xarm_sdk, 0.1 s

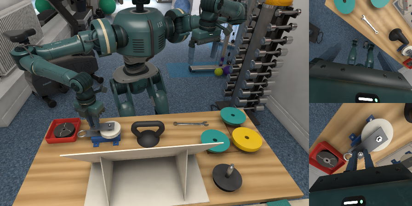R 331 -378 89, 2 0 -100, 78 63 1, 20. L 404 103 311, 0 0 -100, 0 -100 0, 110. Base. Camera 935 -423 655, -68 38 -63, 49 87 0
right.set_servo_cartesian([331.4, -378.1, 88.8, 179.2, 0.4, 129.1])
right.set_gripper_position(157)
left.set_servo_cartesian([403.9, 103.3, 311.3, 180.0, 0.0, 0.1])
left.set_gripper_position(850)
base.move(0.0, 0.0, 0.0)

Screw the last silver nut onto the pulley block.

right.set_servo_cartesian([330.8, -378.4, 88.6, 179.5, 0.6, 156.3])
base.move(-0.1, 0.1, 0.0)
